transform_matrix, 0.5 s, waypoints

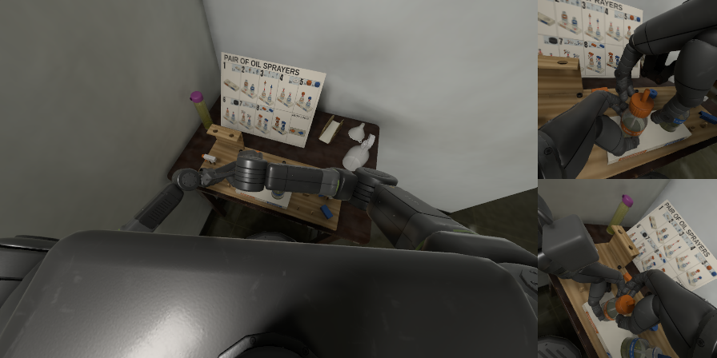R 337 96 881, 1 -1 -100, 97 24 0, 41, tips 14 19 124, 24 75 126, 6 74 125, -10 40 66, -21 39 59. L 341 99 812, -19 -72 -67, -97 26 0, 40, tips 15 -18 125, 24 -72 126, 7 -72 126, -10 -43 56, -22 -42 51. Base. Head 4 64. Camera 55 6 1428, 44 3 -90, 6 -100 0
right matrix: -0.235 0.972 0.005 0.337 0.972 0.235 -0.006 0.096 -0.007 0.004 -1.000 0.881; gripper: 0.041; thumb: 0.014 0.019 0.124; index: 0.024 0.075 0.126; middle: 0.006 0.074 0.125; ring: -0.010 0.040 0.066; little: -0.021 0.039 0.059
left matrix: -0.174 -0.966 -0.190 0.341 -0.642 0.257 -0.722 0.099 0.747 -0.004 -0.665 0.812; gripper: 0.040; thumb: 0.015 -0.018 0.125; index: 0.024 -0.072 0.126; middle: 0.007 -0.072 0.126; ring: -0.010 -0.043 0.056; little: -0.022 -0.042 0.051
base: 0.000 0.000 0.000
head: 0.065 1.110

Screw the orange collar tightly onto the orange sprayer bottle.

right matrix: -0.960 0.281 -0.006 0.336 0.281 0.960 -0.005 0.094 0.005 -0.006 -1.000 0.880; index: 0.024 0.074 0.126
left matrix: -0.173 -0.966 -0.190 0.341 -0.642 0.257 -0.722 0.099 0.747 -0.003 -0.665 0.811; gripper: 0.025; thumb: 0.018 -0.061 0.109; index: 0.021 -0.049 0.119; middle: 0.006 -0.049 0.117; little: -0.022 -0.042 0.050
